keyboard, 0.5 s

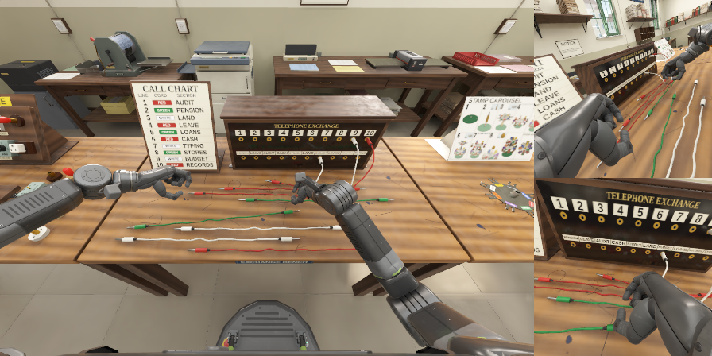R 94 522 396, -49 86 12, 25 1 97, 7, tips 18 31 106, 18 63 108, 7 44 74, -10 40 66, -21 39 60. L -266 461 371, 53 85 1, -54 35 -76, 7, tips 18 -31 106, 18 -63 108, 7 -44 74, -10 -40 66, -22 -39 60. Base. Head 0 46. Camera 611, 0 73 68, 100 0 0

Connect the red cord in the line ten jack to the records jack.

R> a6 f46 w94 q1 L> w1
